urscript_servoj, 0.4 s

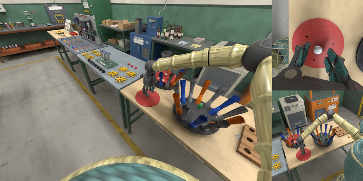R joints 112 12 58 92 113 64 16, 747 100 69, 0 0 -100, 80 -60 0, 56. Torso joints 621. Base. Camera 131 23 627, 72 21 -67, 28 -96 0
servoj([1.9557, 0.2048, 1.0192, 1.6010, 1.9758, 1.1233, 0.2710])
rq_move(128)
set_torso([0.621])
set_base([0.000, 0.000, 0.0000])

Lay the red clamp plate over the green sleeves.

servoj([1.9506, 0.2038, 1.0166, 1.5994, 1.9725, 1.1194, 0.2711])
set_base([0.000, 0.000, 0.0004])
